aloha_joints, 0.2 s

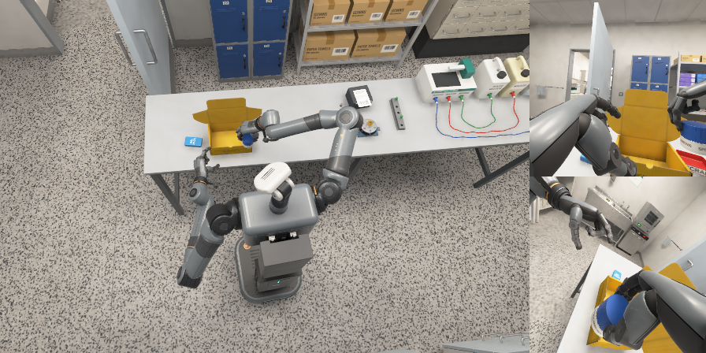R joints 110 54 -111 120 87 -22 24, 502 41 1126, 0 0 -100, 39 92 0, 49, tips 17 14 123, 27 80 125, 6 79 125, -14 43 57. L joints -43 39 -7 138 -28 -9 100, 430 229 1121, 61 -57 -55, -79 -38 -47, 51, tips 17 0 123, 28 -92 125, 6 -43 75, -13 -41 66. Torso joints 797. Base. Camera -308 159 2639, 36 -10 -93, -18 -98 3
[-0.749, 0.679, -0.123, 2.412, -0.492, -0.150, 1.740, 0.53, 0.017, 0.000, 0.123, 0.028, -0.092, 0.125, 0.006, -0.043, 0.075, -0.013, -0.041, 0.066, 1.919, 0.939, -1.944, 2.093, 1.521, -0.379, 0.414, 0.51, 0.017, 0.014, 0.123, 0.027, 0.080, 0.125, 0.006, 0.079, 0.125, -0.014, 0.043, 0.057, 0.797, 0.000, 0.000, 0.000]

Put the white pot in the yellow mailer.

[-0.748, 0.680, -0.123, 2.411, -0.492, -0.150, 1.740, 0.53, 0.016, 0.001, 0.123, 0.027, -0.092, 0.125, 0.006, -0.043, 0.074, -0.013, -0.041, 0.066, 1.919, 0.939, -1.943, 2.092, 1.523, -0.379, 0.412, 0.35, 0.021, 0.057, 0.110, 0.025, 0.058, 0.120, 0.006, 0.058, 0.118, -0.013, 0.043, 0.057, 0.797, 0.006, 0.000, 0.023]
